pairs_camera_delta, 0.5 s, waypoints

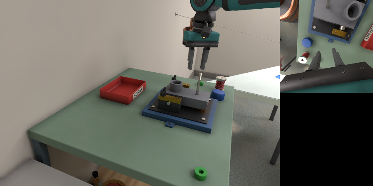R 206 -99 741, -3 90 43, -100 1 -9, 36. Camera 1190, 4 -90 -43

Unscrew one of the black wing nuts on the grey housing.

position x=-83 y=+18 z=-32 rotation rx=-0.3 ry=+8.9 rz=+4.5
